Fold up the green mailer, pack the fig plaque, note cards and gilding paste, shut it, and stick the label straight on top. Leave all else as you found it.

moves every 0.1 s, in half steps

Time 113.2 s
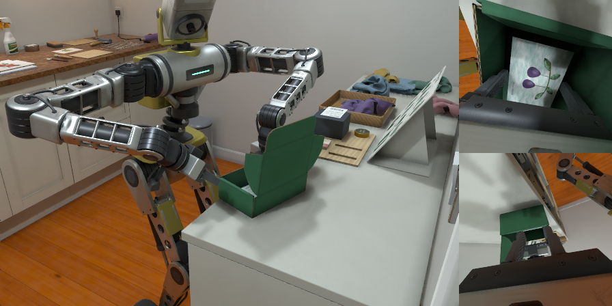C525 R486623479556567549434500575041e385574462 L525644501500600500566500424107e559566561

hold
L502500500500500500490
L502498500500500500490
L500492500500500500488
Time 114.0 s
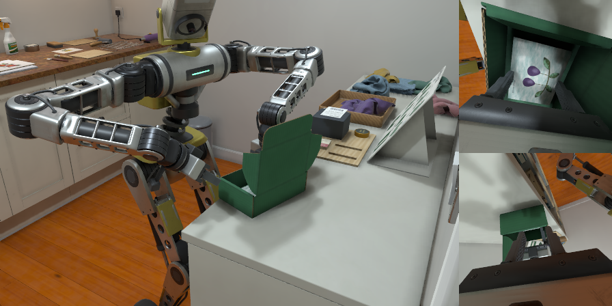C525 R486623478556567549434500575041e385574462 L525642501500600500565501424084e559566561

hold
L498460509
L496420521500502498500e508448523
L509406539500512498500e518440543
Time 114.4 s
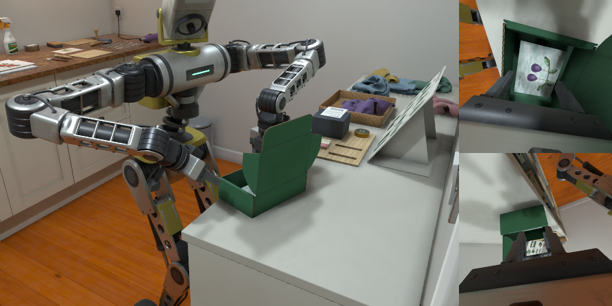C525 R486623478556567549434500575041e385574462 L525631504501600500564500423084e560560563

L531418555500522500500e528452562
L560444570500536502500
L580472581502546500503
L589486585502550500500
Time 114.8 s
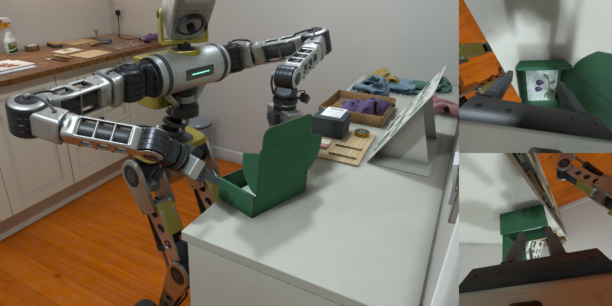C525 R486623479556567549434500575041e385574462 L538621520500600500540500409087e568554581

L591486585502550500500
L586488590502550500500
L577494596502548500500e512508618
L562502606502544500500
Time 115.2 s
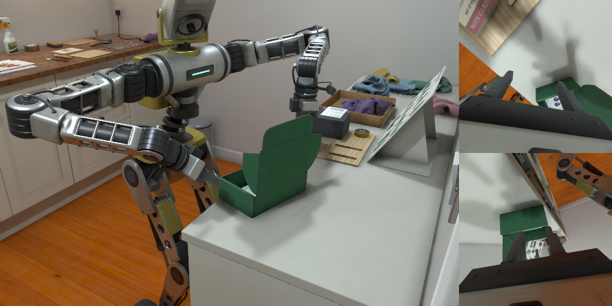C525 R486623478556567549434500575041e385574462 L556618540500600500505500400087e573556606

L547508613502540500500
L540512619502536500500
L538512619502536500500
L538512617502536500500
